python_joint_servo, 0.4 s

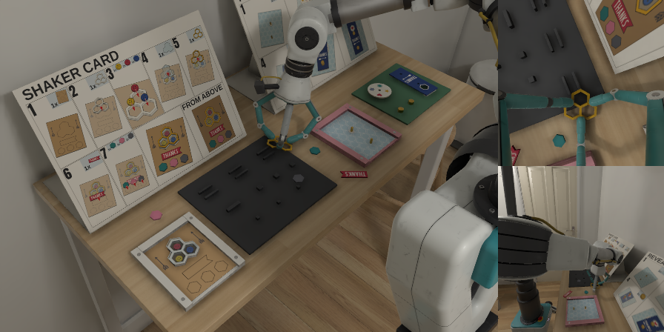R joints 112 49 -121 99 -72 62 -89, 535 -147 -10, 0 22 -97, 65 -74 -17, 32, tips 0 -21 167, 20 11 168, -19 11 167. Torso joints 271. Camera -87 468 808, 54 -46 -71, -65 -76 0
arm.servo_j([1.963, 0.855, -2.108, 1.727, -1.252, 1.079, -1.555])
arm.gripper.move(0.032)
arm.move_thumb(0.000, -0.021, 0.167)
arm.move_index(0.020, 0.011, 0.168)
arm.move_middle(-0.019, 0.011, 0.167)
torso.move(0.271)

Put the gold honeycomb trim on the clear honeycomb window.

arm.servo_j([1.975, 0.861, -2.101, 1.728, -1.245, 1.096, -1.558])
arm.gripper.move(0.017)
arm.move_thumb(0.000, -0.015, 0.164)
arm.move_index(0.012, 0.007, 0.164)
arm.move_middle(-0.012, 0.007, 0.164)
